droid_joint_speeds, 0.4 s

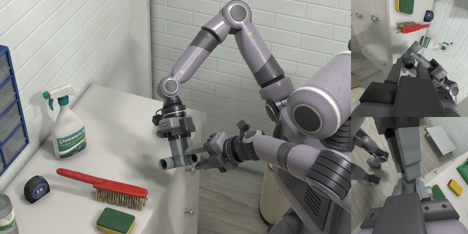R joints -14 134 5 115 0 51 56, 381 -223 172, 8 71 -70, 86 30 41, 32. L joints 140 -8 -110 105 -111 31 2, 360 -198 198, 49 -64 -59, 36 -47 81, 42. Torso joints 257. Camera 869 820 1325, -31 -69 -65, -92 40 0

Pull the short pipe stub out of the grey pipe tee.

[0.00, 0.00, 0.00, 0.00, 0.00, 0.00, 0.00, 0.77, -0.01, -0.01, 0.00, -0.02, 0.00, 0.00, -0.01, 0.98, 0.000]
